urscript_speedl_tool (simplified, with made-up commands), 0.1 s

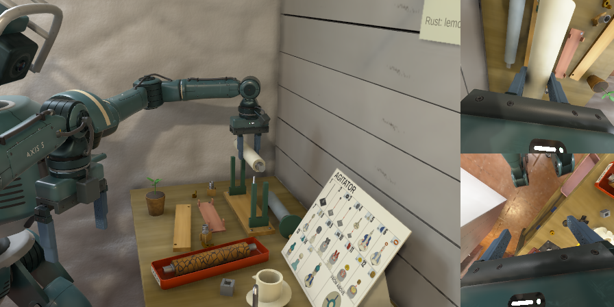R -257 400 692, 0 100 0, 42 0 91, 110. L 61 474 1331, 0 100 0, -97 0 -26, 39. Base. Camera 675, 0 33 94, 100 -1 0

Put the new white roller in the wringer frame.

right: speedl(in_tool([0.000, 0.000, 0.000, 0.00, 0.00, 0.00]), a=5)
right: rq_move(0)
left: speedl(in_tool([0.008, -0.001, 0.098, 0.00, 0.00, 0.00]), a=5)
left: rq_move(255)
set_base([0.000, 0.000, 0.00])
